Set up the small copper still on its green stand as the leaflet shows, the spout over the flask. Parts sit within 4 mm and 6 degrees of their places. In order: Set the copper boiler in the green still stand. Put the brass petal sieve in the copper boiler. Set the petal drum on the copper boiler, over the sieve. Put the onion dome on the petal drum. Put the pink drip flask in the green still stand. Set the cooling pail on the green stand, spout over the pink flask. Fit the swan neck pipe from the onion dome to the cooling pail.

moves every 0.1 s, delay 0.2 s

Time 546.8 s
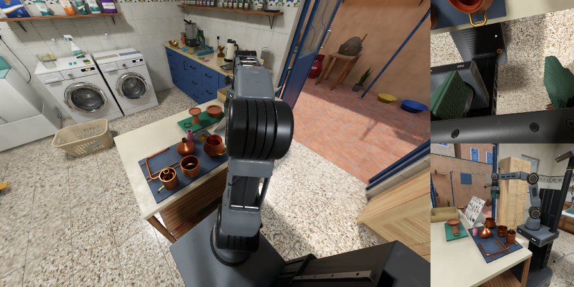C546 R524588380500600501579500561094e517539296

hold
R500498500
R500493500e500493500
R500486500e500485500
R500480500e500479500
R500475500e500478500
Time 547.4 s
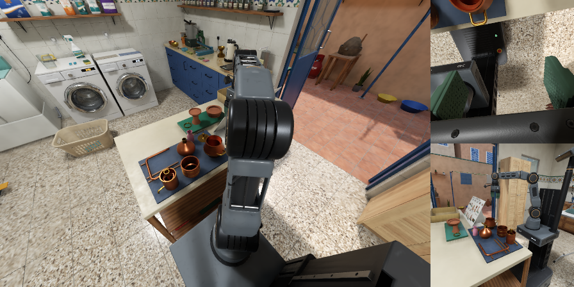C546 R524588380500600501579500561094e517540296

R500473500e500478500
R500475500e500479500
R500478500e500479500
R500480500e500479500
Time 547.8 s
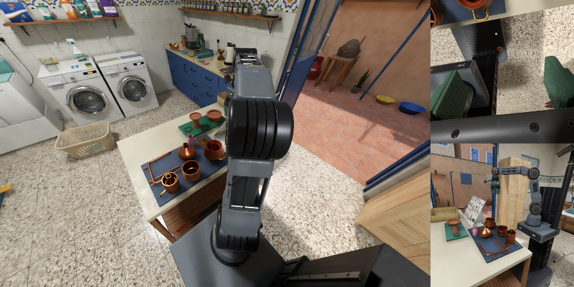C546 R524586380500600501579499561094e517540296

R500480500e500479500
R500480500e500479500
R500479500e500479500
R500480500e500479500
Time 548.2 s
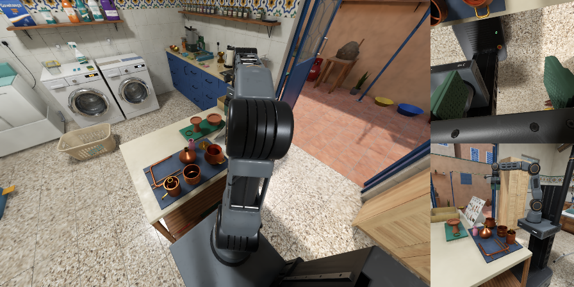C546 R524586380500600501579500561094e517540296

R500480500e500479500
R500480500e500479500
R500482500e500479500
R500488500e500482500
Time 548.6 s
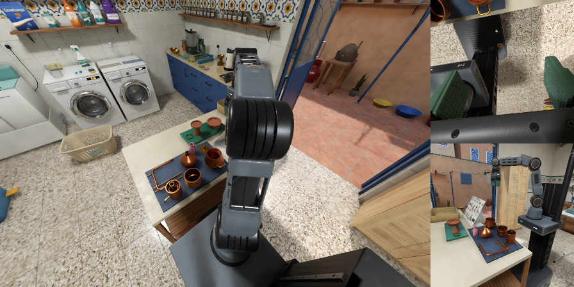C546 R524586380500600501579500561094e517540296

hold
hold
hold
hold
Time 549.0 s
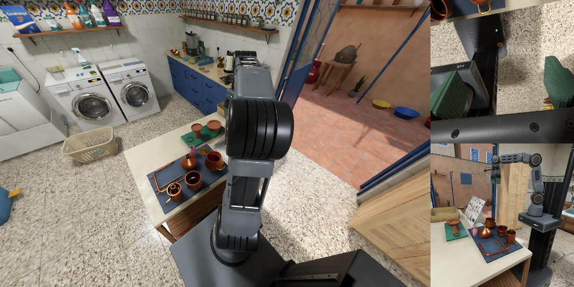C546 R524588380500600501579500561094e517539295

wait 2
B500500503
B499500509
B498500516
B496500522
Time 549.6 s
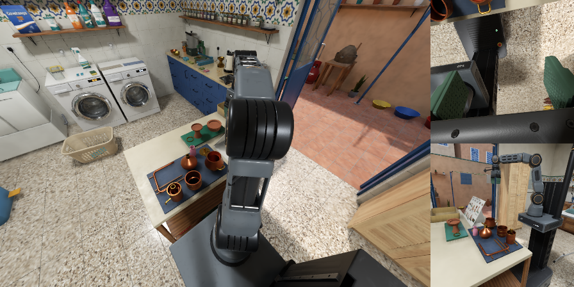C546 R524588380500600501579500561094e517539295

B496500527
R500500500 B495500533
B495500539
R499500500 B493500544
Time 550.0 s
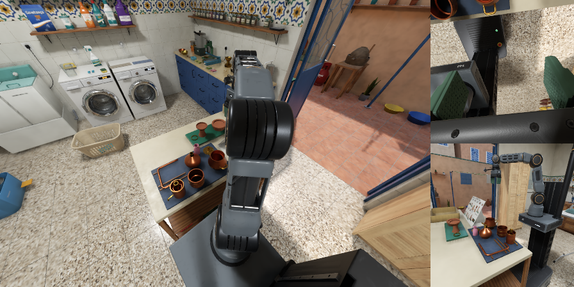C546 R524588380500600501579500561094e517539296

B493500548
B492500553
B491500558
B490499563
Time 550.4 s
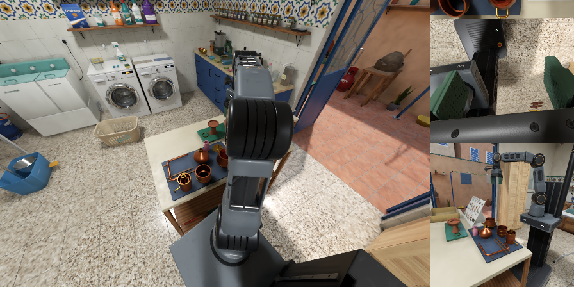C546 R524588380500600501579500561094e517539296

B490499567
R499500500 B490499570
B489499573
B489499577
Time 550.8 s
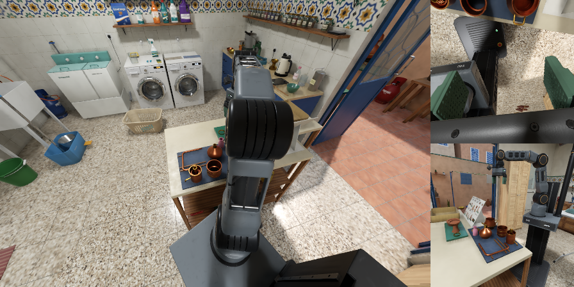C546 R524588380500600501579500561094e517539296

B488499580
B488499583
B487499584
B487499586
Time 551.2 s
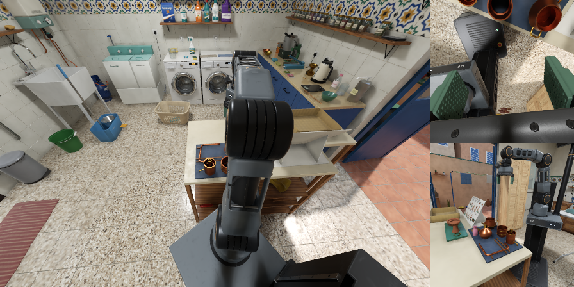C546 R524588380500600501579500561094e517539295

B487499587
B488499588
B487499588
B487498588
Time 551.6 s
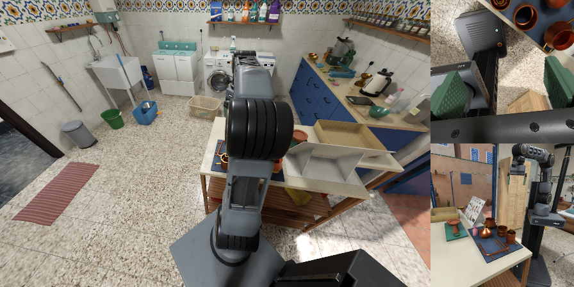C546 R524588380500600501579500561094e517539296

B487498588
B487498587
B487499584
B488499582
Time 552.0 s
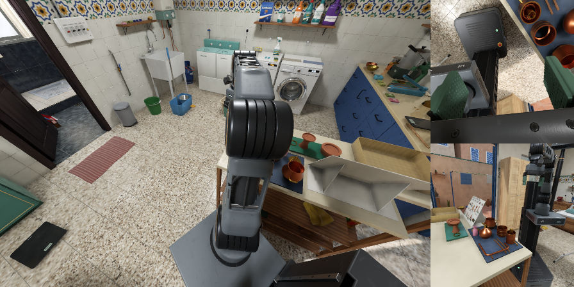C546 R524588380500600501579500561094e517539296

B488499580
B488499579
B489499576
B490499573
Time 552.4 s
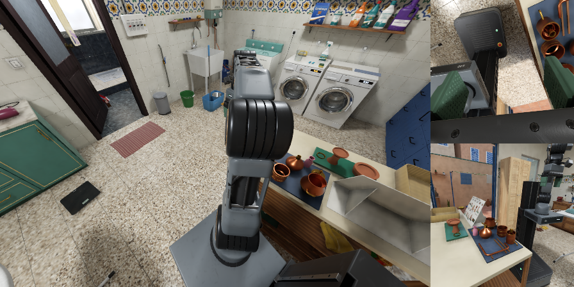C546 R524588380500600500579499561094e517539295

B490499569
B490499565
B491499561
B492499556
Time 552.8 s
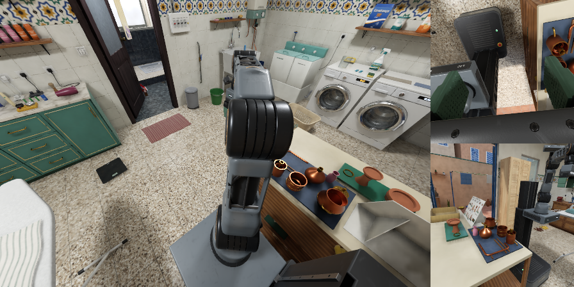C546 R524588380500600500579499561094e517539295

R500500501 B493499552
B493499547
R501500500 B494499542
B494499536
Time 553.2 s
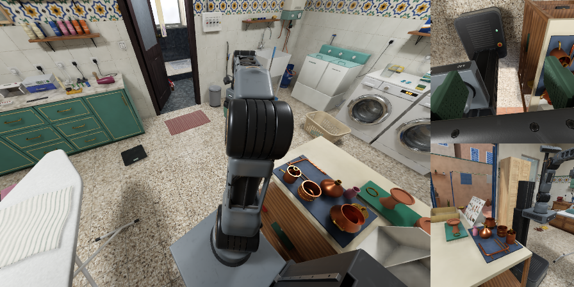C546 R524588380500600501579499561094e517539295

B495499530
B496499525
B498499519
B499499514
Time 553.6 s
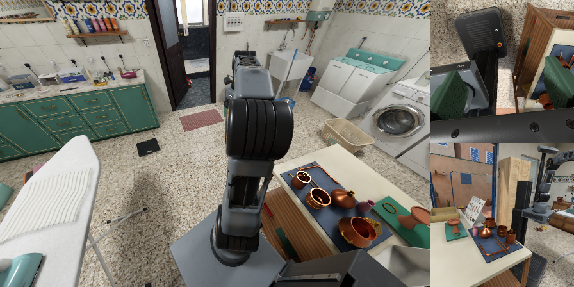C546 R524588380500600501579499561094e517539296

R501500500 B499499508
B499499502
B498499494
B497499486
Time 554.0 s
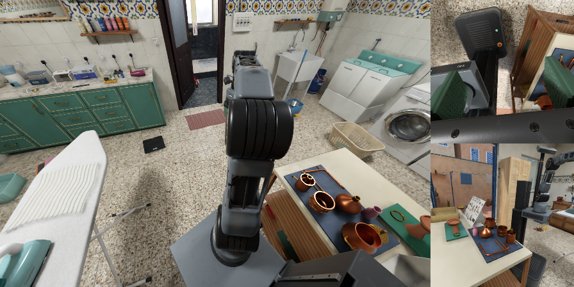C546 R524588380500600501579499561094e517539295

B494499477
B492499469
R501499500 B490499462
B488500454
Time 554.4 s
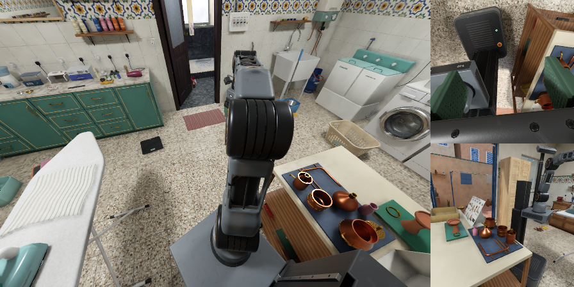C546 R524588380500600500579499561094e517539295

B485500448
R501500499 B484500441
B482500434
B481501427
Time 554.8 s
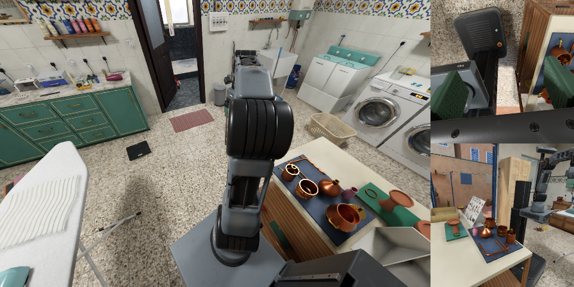C546 R524588380500600500579500561094e517539295

B479501421
R501500500 B478501417
B477502414
B476502409
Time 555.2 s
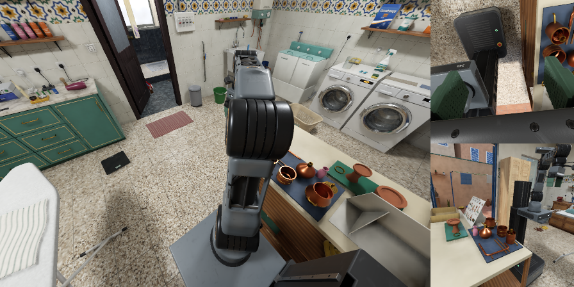C546 R525588380500600500579500561094e517539295

B475502407
B475502407
B474503405
R500500500 B474503405
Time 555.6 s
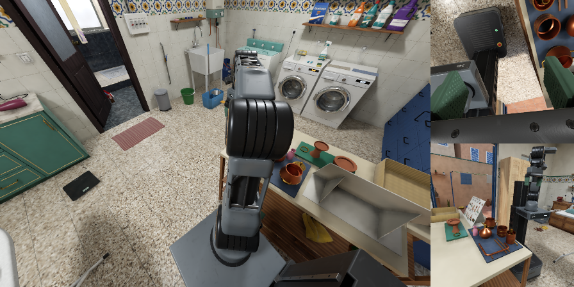C546 R525588380500600500579500561094e517539296

B474503406
B475503409
B475503412
B476503415
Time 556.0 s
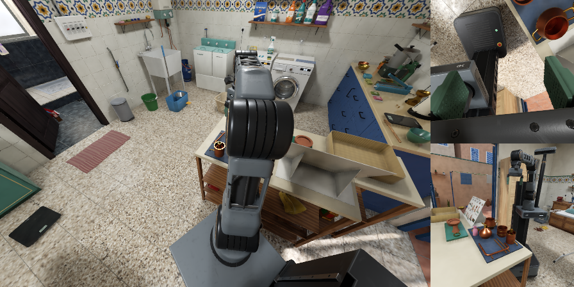C546 R525588380500600500579500561094e517539296

B477503419
B478503423
B479502429
B481502435
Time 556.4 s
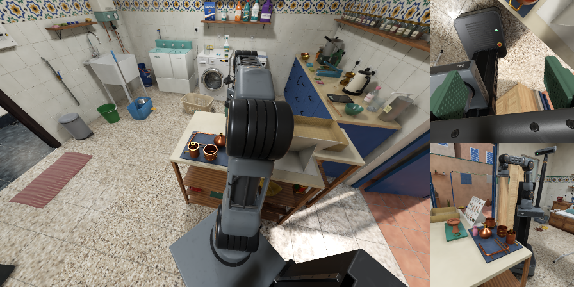C546 R525588380500600501579500561094e517539296

R499500500 B482502440
B484502445
B486502453
R499500500 B488502460
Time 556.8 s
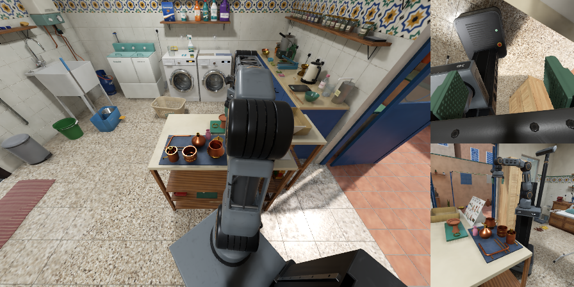C546 R525588380500600500579500561094e517539296

B490502467
B492501474
B494501481
R499500500 B496501487
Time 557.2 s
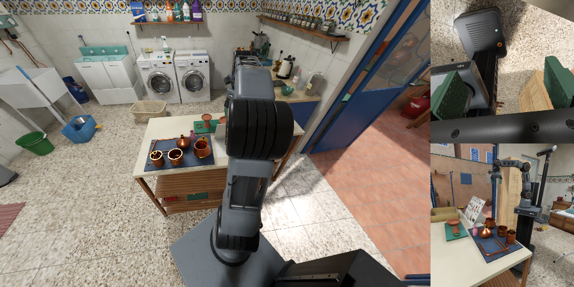C546 R524588380500600501579500561094e517539296

R499500500 B498501493
B504501492
B514501481
B526500464
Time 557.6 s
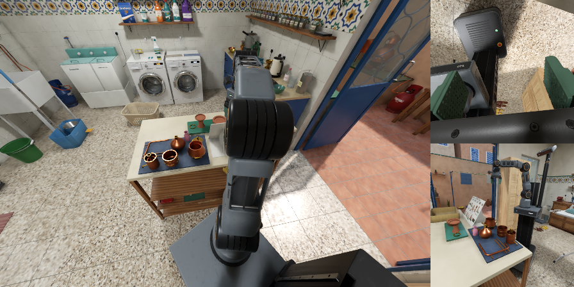C546 R524588380500600501579500561094e517539296

B536499446
R501500502 B544498433
R501500501 B551497425
B555496420
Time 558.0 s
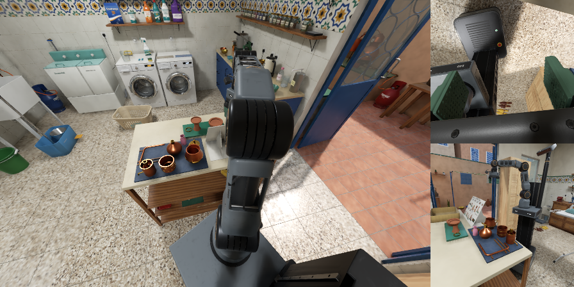C546 R524588380500600501579499561094e517539296

B557496418
R501500500 B556496420
B553496425
B547496432
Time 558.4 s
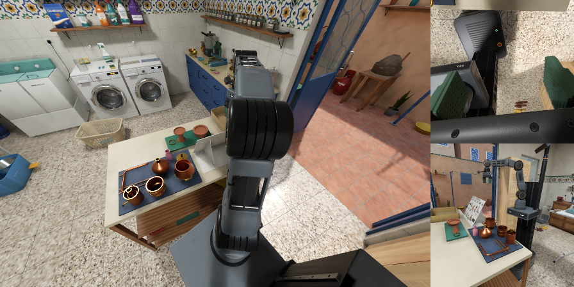C546 R525588380500600501579499561094e517539295

B540497444
B531497458
R500500499 B521498473
B509498488
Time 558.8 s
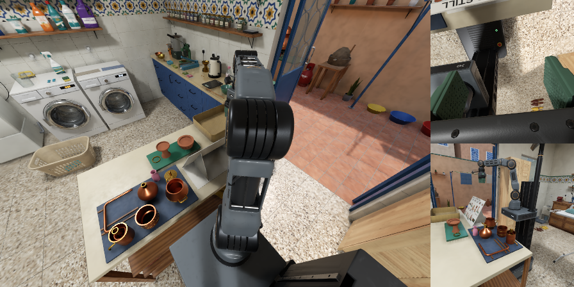C546 R525588380500600500580500561094e517539295

R499499499
hold
hold
hold
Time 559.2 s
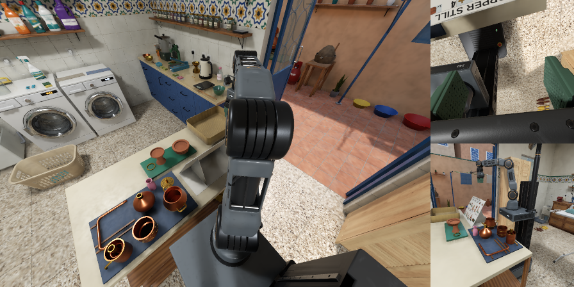C546 R524588380500600500579500561094e517539296

hold
hold
hold
R495500500500503500500 B500500500
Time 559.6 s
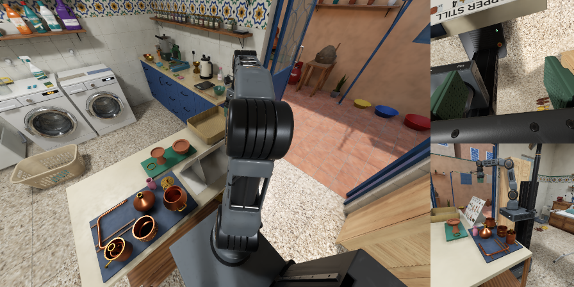C546 R524588380500600501579500561094e517539296

R489499500500507500500
R480498500499510500500
R474497500499514499500
R471497499499517499500
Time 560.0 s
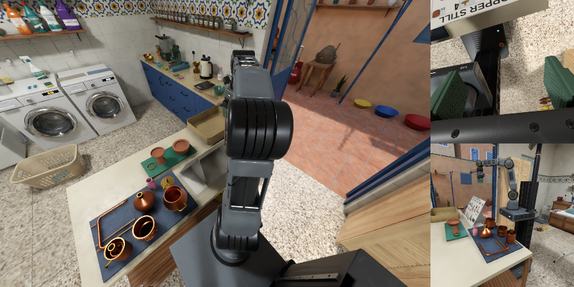C546 R522588380500600501582500557094e517539295

R469497499499518500500
R468497500499518500500
R467497500499518499500
R467497499499518499500
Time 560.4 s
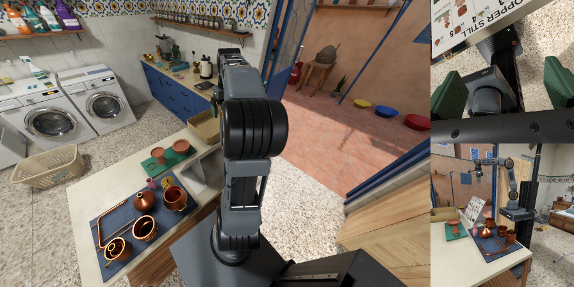C546 R510586379501600499593499536094e515539296

R467497499499518500500
R468497500499518500500
R468497500499518500500
R467497499499519500500
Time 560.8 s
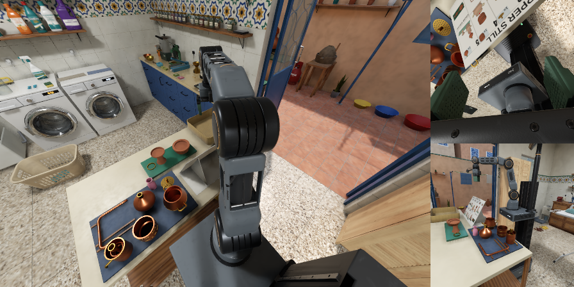C546 R496585379502600497599499510094e512540298

R467498499499519500500
R467497500500518500500
R467497500499518500500
R467497499499519501500
